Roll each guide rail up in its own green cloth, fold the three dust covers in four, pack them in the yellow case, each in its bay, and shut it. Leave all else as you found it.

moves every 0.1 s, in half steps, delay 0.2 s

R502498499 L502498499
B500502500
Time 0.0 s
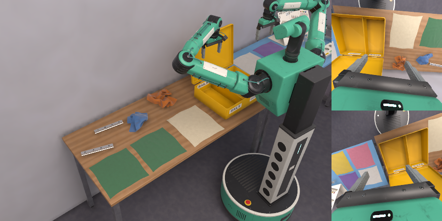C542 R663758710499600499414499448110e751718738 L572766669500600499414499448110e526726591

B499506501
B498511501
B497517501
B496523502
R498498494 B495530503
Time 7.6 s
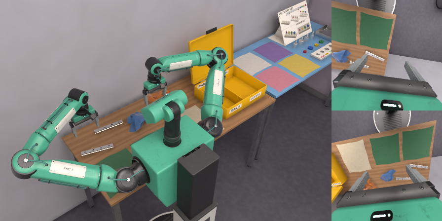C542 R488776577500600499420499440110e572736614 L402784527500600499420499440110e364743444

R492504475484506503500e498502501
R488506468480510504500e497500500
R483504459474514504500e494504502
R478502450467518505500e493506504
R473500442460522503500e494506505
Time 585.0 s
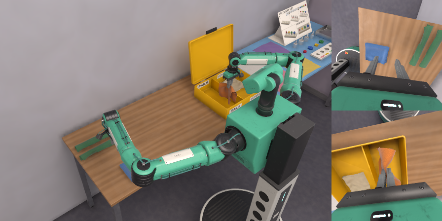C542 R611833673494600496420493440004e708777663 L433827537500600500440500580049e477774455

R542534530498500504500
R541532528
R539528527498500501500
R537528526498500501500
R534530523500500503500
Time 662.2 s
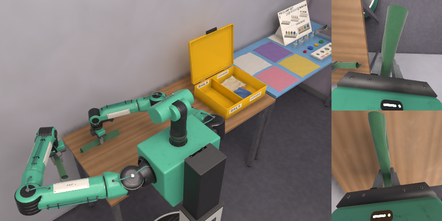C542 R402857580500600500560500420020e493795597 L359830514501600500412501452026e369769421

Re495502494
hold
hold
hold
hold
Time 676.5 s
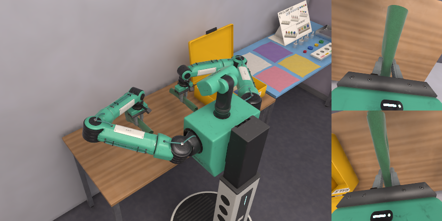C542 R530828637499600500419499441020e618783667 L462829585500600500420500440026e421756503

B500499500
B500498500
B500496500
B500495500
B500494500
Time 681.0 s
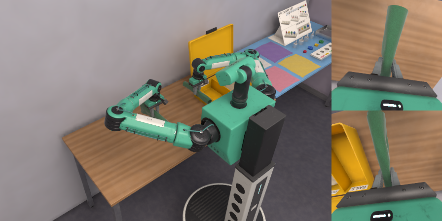C542 R554828655499600500419499441020e641783685 L485829603500600500420500440026e444756521

B500490500
B500490500
B500490500
B500491500
B500491500
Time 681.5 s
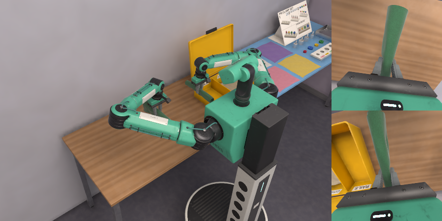C542 R558828658499600500419499441020e645783688 L489829606500600500420500440026e448756525

B500491500
B500492500
B500493499
B500495499
B500496500
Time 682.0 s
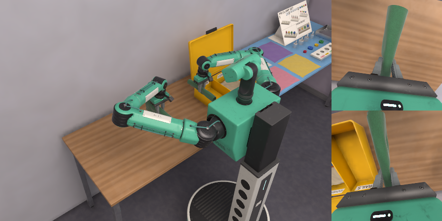C542 R562828661499600500419499441020e649783691 L493829609500600500420500440026e452756528

hold
hold
B500499500
B500497500
B500496500
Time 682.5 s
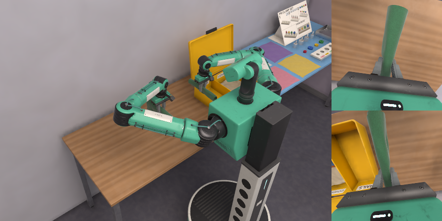C542 R563828661499600500419499441020e650783692 L494829610500600500420500440026e453756528

B500494500
B500493500
B500491500
B500490500
B500489500
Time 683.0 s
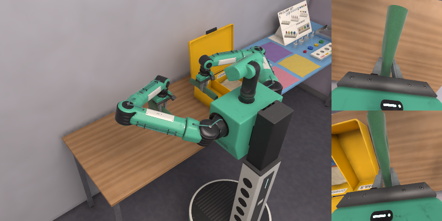C542 R565828664499600500419499441020e653783694 L497829612500600500420500440026e456756530

B500488500
B500486500
B500486500
B500485500
B500484500
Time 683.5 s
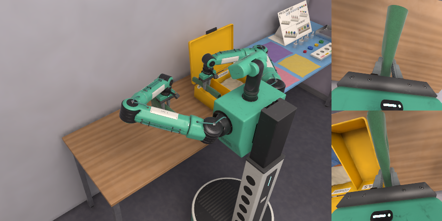C542 R571828668499600500419499441020e659783698 L502829616500600500420500440026e461756535

B500484500
B500484500
B500483500
B500483500
B500483500
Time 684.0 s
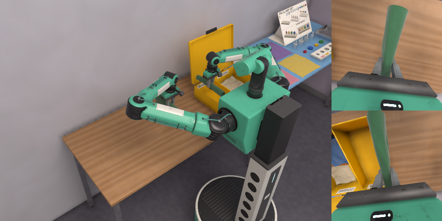C542 R578828673499600500419499441020e666783704 L510829622500600500420500440026e468756540

B500484499
B500484500
B500485500
B500485500
B500486500
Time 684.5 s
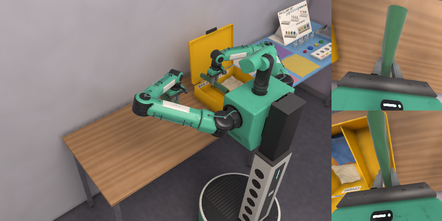C542 R586828679499600500419499441020e673783709 L517829627500600500420500440026e476756546

B500487500
B500489500
B500490500
B500491500
B500492500
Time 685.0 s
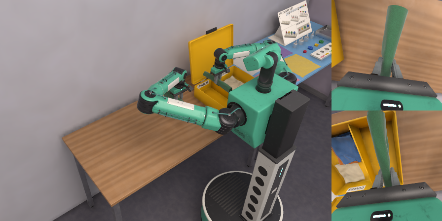C542 R591828683499600500419499441020e679783713 L522829631500600500420500440026e481756550

B500493500
B500495500
B500497500
hold
hold
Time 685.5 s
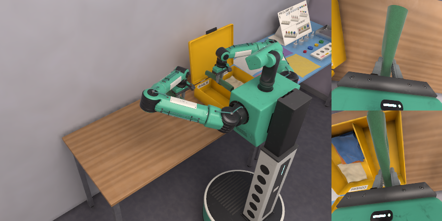C542 R594828685499600500419499441020e681783715 L525829634500600500420500440026e484756552

hold
hold
hold
R500516494
R499540490
R498548489
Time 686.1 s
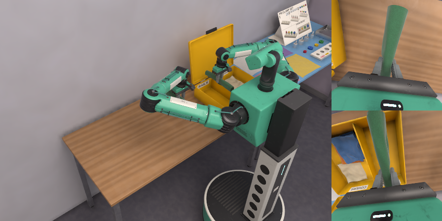C542 R594828685499600500419499441020e681784715 L525829633500600500420500440026e484756552

R496542490500498500500
R499540490
R501538492
R500536494503500500500
R502534496
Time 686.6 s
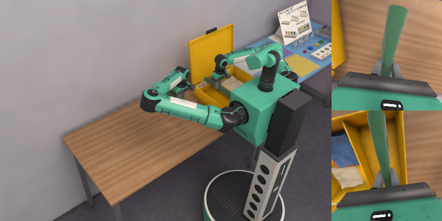C542 R593842683500600499420499440020e680791715 L525829633500600500420500440026e484756552

R502532496
R502530499
R502528499502498499500e493512498
R503526497e493510498
R503526497e496508498
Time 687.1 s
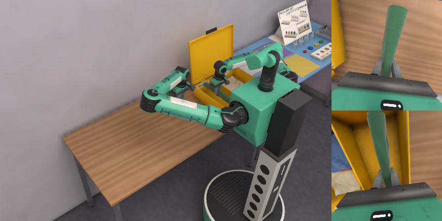C542 R592854682501600500420501440020e679796714 L525829633500600500420500440026e484756552

R503524500
R503520500
R504516499502500499500
R506514500
R508512503502500499500
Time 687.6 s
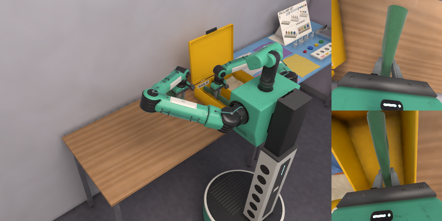C542 R593861682501600501420501440020e679799714 L525829633500600500420500440026e484756552

R511510506503502497500
R515510508
R516508510502500499500
R516508510503500497500
R516508510
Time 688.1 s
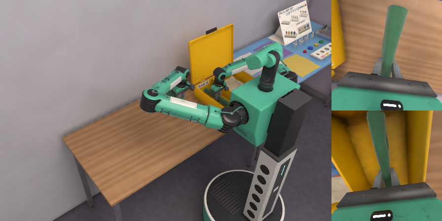C542 R595866684503600502420504440020e681800713 L525829633500600500420500440026e484756552

R515508508502500499500
R515508508503500497500
R515506508
R514506509502500499500
R512504508502500499500
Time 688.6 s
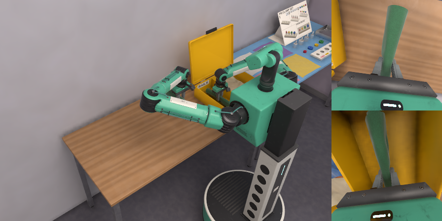C542 R599869687506600504420507440020e684801713 L525829633500600500420500440026e484756552

R511502506503500497500
R511502504
R508500503
R508500503
R508500503502500499500
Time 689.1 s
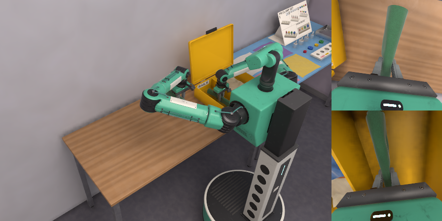C542 R602872690508600506420509440020e686801713 L525829633500600500420500440026e484756552

R508498503
hold
hold
hold
hold
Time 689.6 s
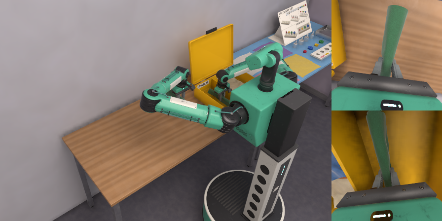C542 R603873691508599506420510440020e687802713 L525829633500600500420500440026e484756552

hold
R502498499
R503500500
R503502500
R504502499
R504502499
R506502500
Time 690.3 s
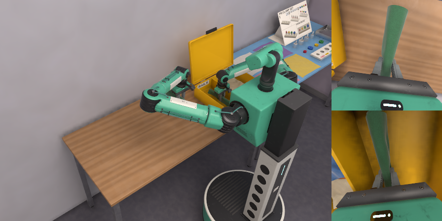C542 R604874691508599506420510440020e687802713 L525829633500600500420500440026e484756552

R502494499
hold
hold
hold
hold
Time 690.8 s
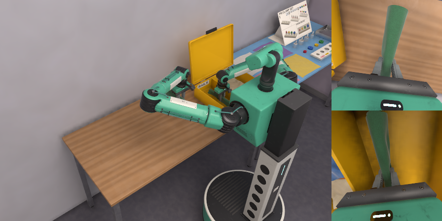C542 R604874691508599506420510440020e687802713 L525829633500600500420500440026e484756552

hold
R503498497500500500510
R503498497500500500512
hold
R502498499502500499507
R502498499501500502500
R502496499500500503507
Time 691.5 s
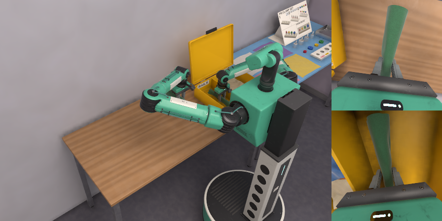C542 R604874691509599507421511440039e686802713 L525829633500600500420500440026e484756552

R504496499498500501500
R502496499498500501500
hold
R502498499
hold
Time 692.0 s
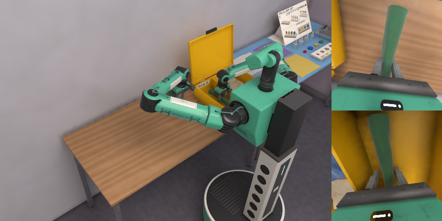C542 R604873691507600506420509440046e688802713 L525829633500600500420500440026e484756552

hold
R502490499
R500482497498500501500 L504496499
R499476498 L506496500
R502474499498500501500 L508496501
R502470499 L510496502
R500468497 L511496504
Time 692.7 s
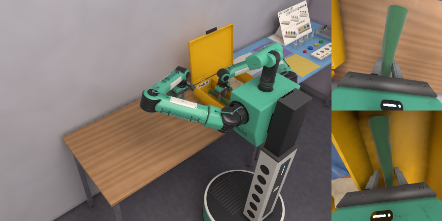C542 R603869691506600505420508440046e688800713 L526829634500600500420500440026e484756553

R500462497498500501500 L514496507
R502458499497500503500 L522496510
R503454500 L529496515
R503448500500500503500 L536496519
R503446500498500504500e504474502 L540498521
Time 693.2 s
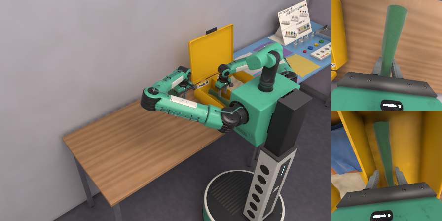C542 R603860691505600503420506440046e690796714 L530829636500600500420500440026e485756558

R504448502e508470503 L541498522
R508448501498500501500 L542498524
R513450499497500503500 L541498522e516494545
R518450500 L542498524e517492546
R525450502498500501497 L545498527e518494548
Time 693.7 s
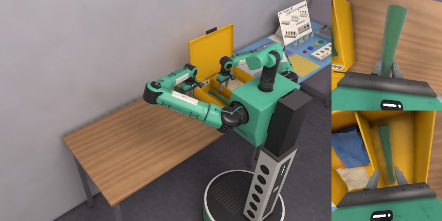C542 R605845691502600502420503440046e694789714 L540830643500600500420500440026e488755570

R530450503498500501500 L548498527e522498552
R531456502498500501500 L544498525e521500548
R520472498498500501500 L527496516e514500531
R506490498 L510496502e505498509
L500496497
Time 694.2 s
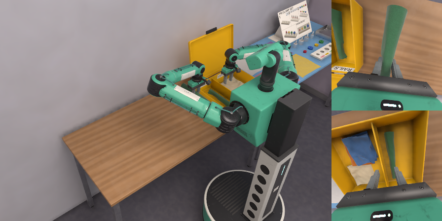C542 R612833692500600500420500440043e702784713 L552831650500600499420499440026e494754582

hold
hold
hold
hold
hold
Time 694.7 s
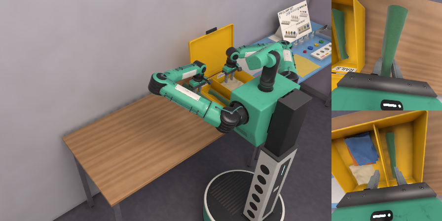C542 R612832692500600500420500440043e702784713 L552831651500600500420500440026e494753582

R499498496 L499496496
hold
L499494496
R500498497
hold
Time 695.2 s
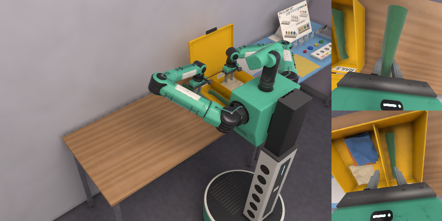C542 R612832692500600500420500440043e702784713 L552831650500600500420500440026e494754582

hold
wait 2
R520490514500492500500 L523496514
R542484530500484500500 L545496530
R552480537500482500500 L555496535
R549480537500482500497 L553498536
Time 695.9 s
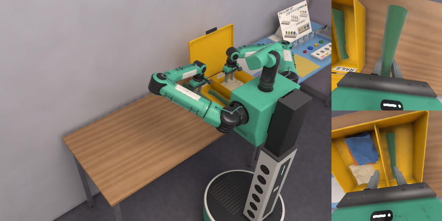C542 R614831694500600500423500436043e707783711 L555831653500600500420500440026e496754587

R543478534500484500497 L548500533503498500500e534500550
R542476532502482499500 L546500531e534500547
R541476531502482499500 L545498530502500499500e534504545
R541476531500484500500 L546500528e537504545
R541476531500482500500 L546502528
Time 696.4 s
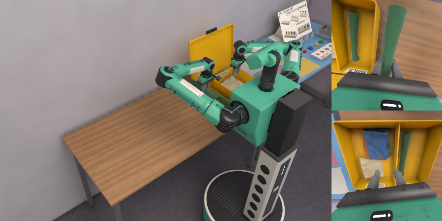C542 R627826705500600500435500424040e720781707 L569832663500600500420500439026e506754601

R539474529502482499500 L545502530
R538472528502480499500 L543502531
R539472529500476500497 L545504530
R539472529500476500500 L548510530
R538470528502476499500 L546512531e544516541
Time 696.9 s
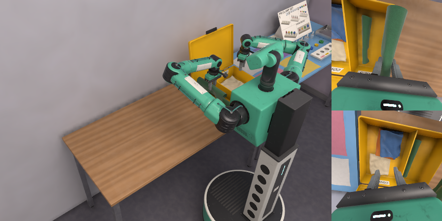C542 R639819714500600500451500413040e730780702 L582834672500600500420500440026e516756613

R535468528502476499500 L543514531e543514537
R532468525500476500500 L539516527e543512534
R528468523500476500500 L531520520
R524470521502476499500 L525520516
R520472517502474499500 L518522511
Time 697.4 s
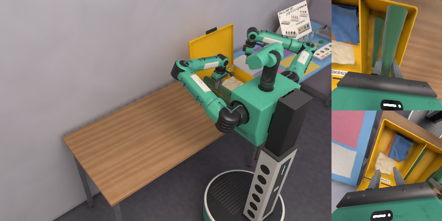C542 R649811722500600500473499404037e736778698 L594840681500600500420500440026e527761622

R516472515500474500500 L511522506
R513474515500474500500 L508526503
R510474515502474499500 L508530503
R508476512502474499500 L506530500
R504478510500474500500 L503528500
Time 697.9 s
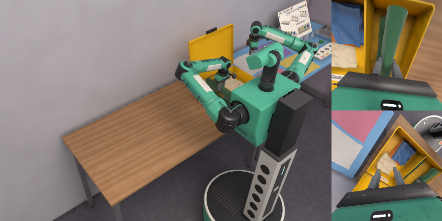C542 R654804728500600500498500400037e737777698 L598848684500600500420500440026e531766626

R501478510500476500500 L502526499e509516508
R499478508500476500500 L500526497e509514508
R498478507500478500500 L500524497500500503500e508518506
R497480505502478499500 L500522497e508518506
R497484503502478499500 L500522497e507516505
